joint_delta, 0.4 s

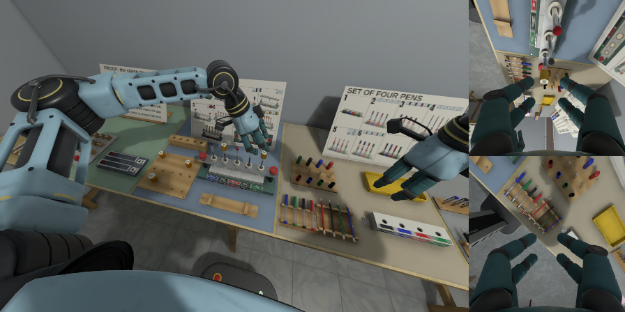R joints 141 68 -124 119 112 -94 87, 391 -279 258, 0 0 -100, 76 -65 0, 30, tips 19 -23 131, 19 23 131, -19 24 131, -19 -23 131. L joints 101 41 -93 104 -73 63 71, 479 30 221, 10 -49 -87, 98 18 1, 37, tips 19 27 131, 19 -27 131, -19 -27 131, -19 27 131. Torso joints 653. Base. Head 15 50. Camera 128 18 567, 62 17 -77, 26 -97 0

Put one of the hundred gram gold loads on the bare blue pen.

R500500500500500500500501t500499501i500501500m500500500r500500500 L497685499531555554338500t500500500i500500500m500500500r500500500 E500500
